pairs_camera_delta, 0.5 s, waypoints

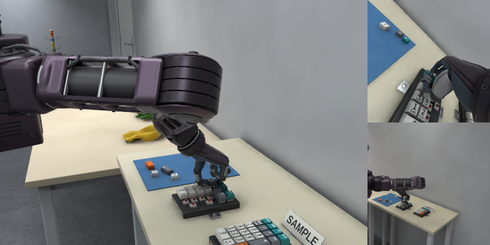R 69 146 892, 4 96 29, 95 -12 28, 9, tips 15 24 90, 15 52 91, 5 38 53, -9 36 47, -18 35 43. Base. Camera 428, -4 -96 -29

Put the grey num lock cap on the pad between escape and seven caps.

position x=-6 y=-3 z=-4 rotation rx=-0.5 ry=-0.2 rz=+2.6 grip=+5 thumb thumb_x=+0 thumb_y=-3 thumb_z=+0 index index_x=+0 index_y=+3 index_z=+0 middle middle_x=+0 middle_y=+0 middle_z=+0 ring ring_x=+0 ring_y=+1 ring_z=+0 little little_x=+1 little_y=-1 little_z=+0
